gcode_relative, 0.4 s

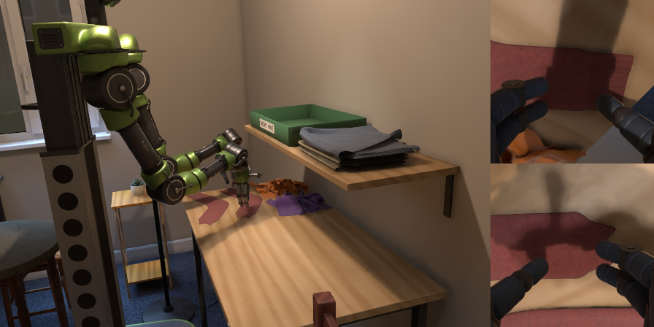R 491 174 61, 6 0 -100, -32 -95 -2, 42, tips 0 -30 145, 12 29 146, -12 29 147. L 456 449 60, 11 1 -99, -54 84 -5, 42, tips 0 30 145, 12 -29 147, -12 -29 147. Base. Camera 322 -1433 670, 11 96 -27, 99 -13 -6

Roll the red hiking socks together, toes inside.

T1 G91 G1 X0.6 Y1.2 Z-1.2 A0.0 B0.0 C0.0 S41.4
T2 G91 G1 X0.5 Y1.6 Z-1.6 A0.0 B0.3 C0.4 S42.5
